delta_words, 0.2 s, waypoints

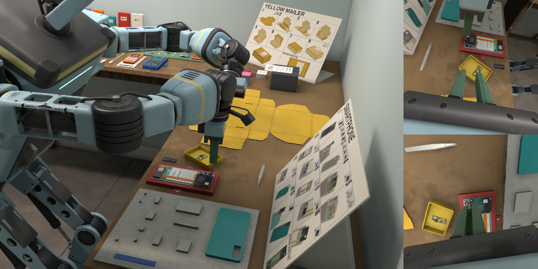R 58 595 971, 0 100 0, -13 0 -99, 8. L 77 550 1137, -21 70 -68, -95 1 30, 20. Base. Camera 676, 2 48 88, 100 -4 0

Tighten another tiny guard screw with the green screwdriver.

R down 1 ccw 4 close 8 L right 0 B500500500
